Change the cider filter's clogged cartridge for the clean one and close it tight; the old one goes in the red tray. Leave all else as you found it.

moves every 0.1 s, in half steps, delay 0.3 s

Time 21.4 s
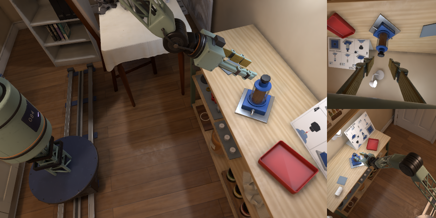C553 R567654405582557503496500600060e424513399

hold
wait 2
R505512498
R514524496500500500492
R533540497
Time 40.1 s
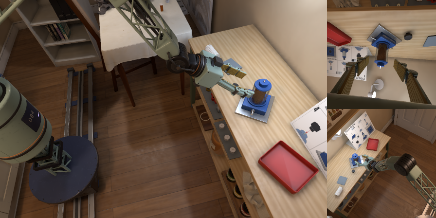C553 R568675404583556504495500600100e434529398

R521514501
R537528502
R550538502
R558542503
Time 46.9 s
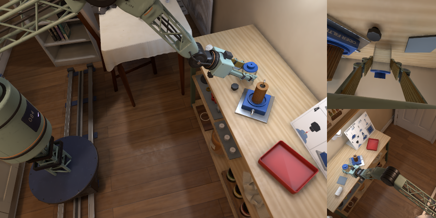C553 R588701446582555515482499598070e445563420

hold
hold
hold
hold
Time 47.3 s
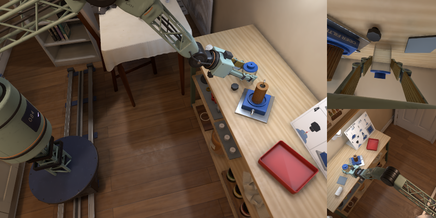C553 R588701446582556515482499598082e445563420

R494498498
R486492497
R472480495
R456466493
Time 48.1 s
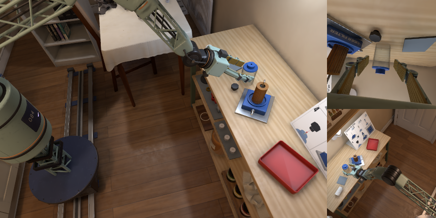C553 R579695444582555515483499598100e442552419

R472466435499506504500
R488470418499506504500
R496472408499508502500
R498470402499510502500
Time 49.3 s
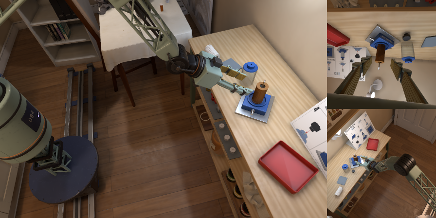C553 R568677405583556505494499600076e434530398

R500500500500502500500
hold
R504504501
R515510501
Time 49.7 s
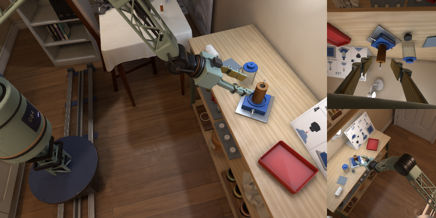C553 R568676404583556504495500600076e434530398

R529522502
R546534501
R559540501
R561540502
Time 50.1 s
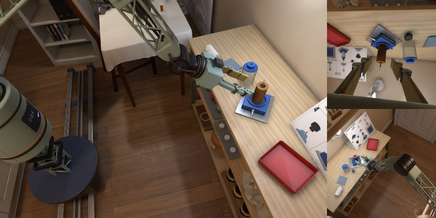C553 R570678404583556504495500600076e435531398

R552532503
R537526502
R527520501
R522514499
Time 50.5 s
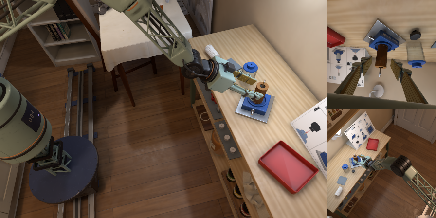C553 R582686405582556504495499600076e441543398

R515510499
hold
hold
hold
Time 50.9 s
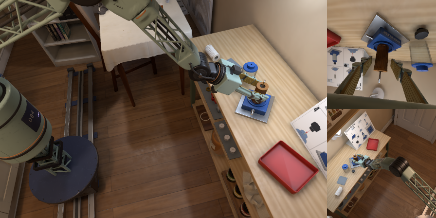C553 R588690405583556504496500600076e444551399

R500500500500500500460
R500500500500500500460
R500498500500500500460
R500500500500500500460
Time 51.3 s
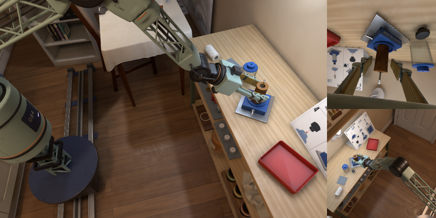C553 R588691405583556504496500600076e444552398

R500500500500500500460
R500500500500500500490
R500500500500500500490
R500500500500500500490
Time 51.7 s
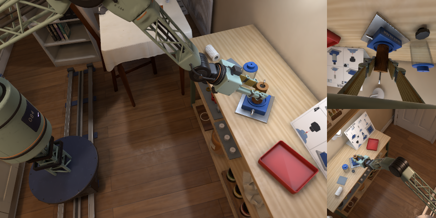C553 R588691405583556504496500600049e444552398

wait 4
R500486500
R500470500
R500442500
R500422500
R500406500
R500402500
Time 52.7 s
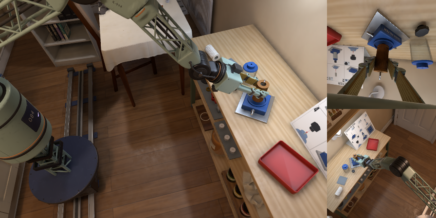C553 R588686405583555504496500600048e443549398

R500402500
R501402498
R503418491500502500500
R504440476
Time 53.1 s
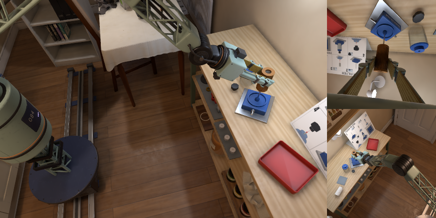C553 R588666405583556504496500600048e437536398

R508468448500506500500
R510486421501508498500
R512500403501508498500
R511502394499510496500
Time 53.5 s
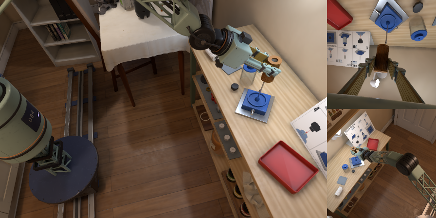C553 R589650401583556502497500600048e431524397

R512508392499512497500
R512516392499512497500
R511528394500512500500
R509536400500510500500
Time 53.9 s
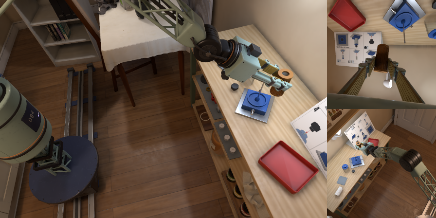C553 R592650377583555496505499600048e432526385

R510544404498510499500
R509554406498510499500
R510562410499510497500
R509564412501510498500
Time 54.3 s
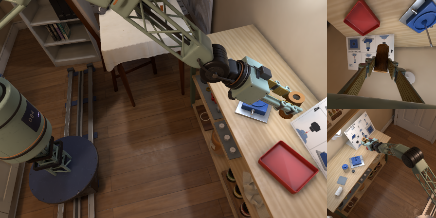C553 R594656358582556491511499599048e435531377

R509564414500508500500
R508564416498508499500
R506564434499506497500
R504562457499506497500
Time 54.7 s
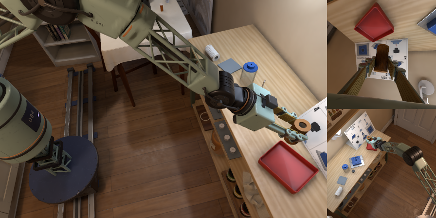C553 R597669338581556486518499598048e439543367

R501550479
R499536497
R499518504
hold
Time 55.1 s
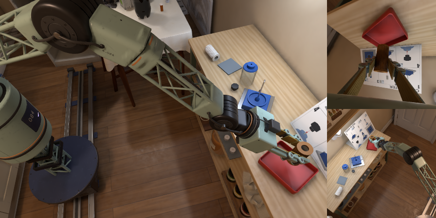C553 R598683325581556483521499598048e442556359

hold
hold
R500512500
R500524500
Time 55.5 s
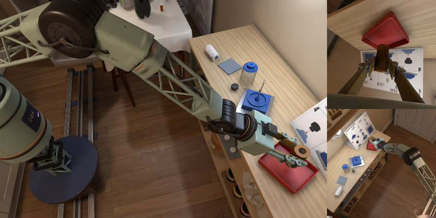C553 R598686325581556482522500598048e443560359

R501544498
R500552500
R500550500
R500538500
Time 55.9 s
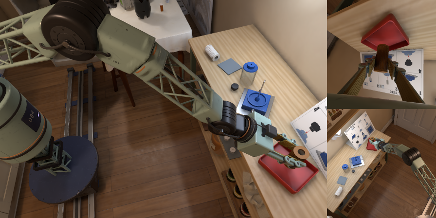C553 R598691325581556482522500598048e445564359

R498526499501500498500
R498520499
hold
R500502500
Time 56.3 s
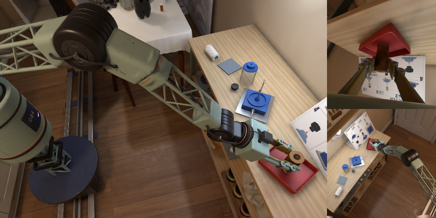C553 R598700325581556482522499598048e446570358

hold
hold
R499502502500500500527
hold
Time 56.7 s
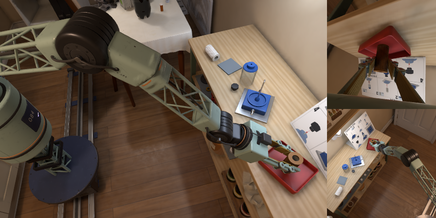C553 R598701325581556482522499598048e446572358

hold
hold
hold
hold
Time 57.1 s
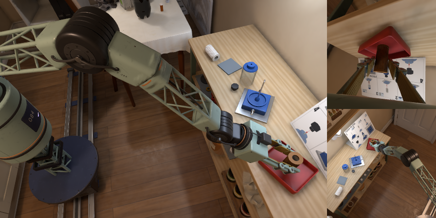C553 R598702325581556482522499598069e446572358

R498498499
R489492502
R477484505
R456470510
R442460516502500501490
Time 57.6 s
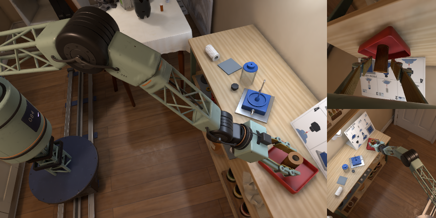C553 R598701325581556482522499598076e446572358

R436456531505500504500
R443466548510504508500
R457482574516508514500
R471494596523510519500
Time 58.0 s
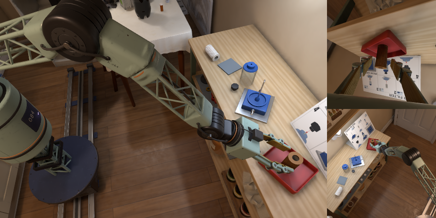C553 R589695327582555482522499598076e444560359

R478500607527512520500
R479500609529512521500
R480500612529512521500
R482500608527512520500
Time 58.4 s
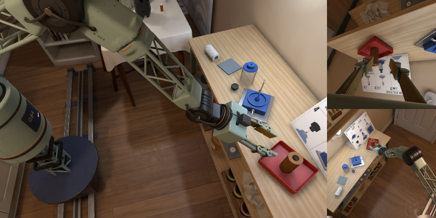C553 R578690345576564486528487595066e440544370

R483500598523510519500
R485500588522510516500
R487502587522510516500
R488500602526510517500
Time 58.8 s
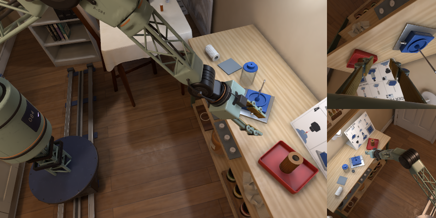C553 R574690365567573492538475589066e439540379

R485500611527512520500
R482498612529512521500
R482500612529510521500
R482500612530510519500
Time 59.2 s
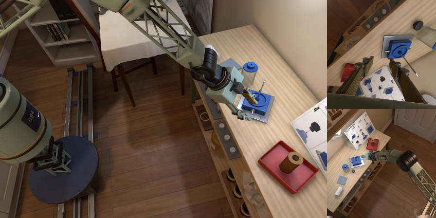C553 R570691384558581500549465580066e438538387

R480500612529510521500
R481496610529510521500
R480498612529510521500
R479498611529508521500
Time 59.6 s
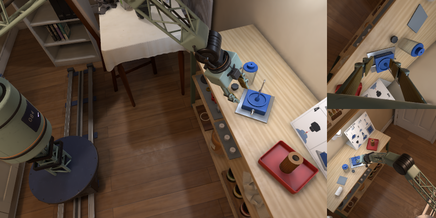C553 R566691408547588511561459567066e438537396

R479498611531508521500
R481498610531508521500
R481498610530508523500
R480498612530506523500
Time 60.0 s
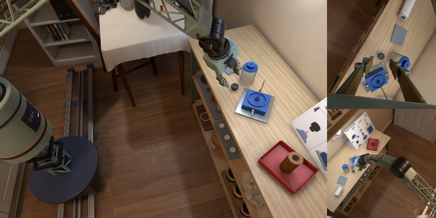C553 R561690432535590524573457553066e439540404

R479500611530506523500
R479502611530506523500
R481500610530504523500
R482498602529502521500
